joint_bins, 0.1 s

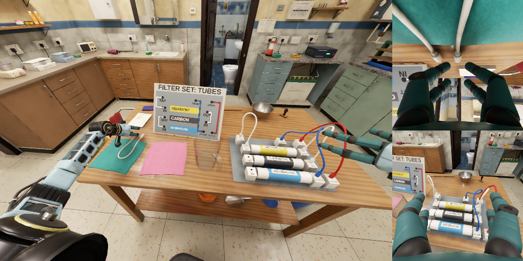R joints 19 22 26 135 52 -93 82, 499 -300 310, 87 32 -37, 34 -94 0, 112, tips 18 -67 131, 19 66 131, -19 66 131, -19 -66 131. L joints 11 53 3 75 -118 48 75, 588 553 45, 74 3 -67, -4 100 -1, 25, tips 19 21 131, 19 -21 131, -19 -21 131, -19 21 131. Torso joints 655. Base. Head 17 41. Camera 134 26 563, 72 22 -66, 30 -95 0

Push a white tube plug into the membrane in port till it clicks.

128 128 128 128 128 128 128 255 128 128 128 128 128 128 128 128 128 128 128 128 129 127 127 125 128 126 126 57 128 128 128 128 128 128 128 128 128 128 128 128 128 128 128 128 128 128
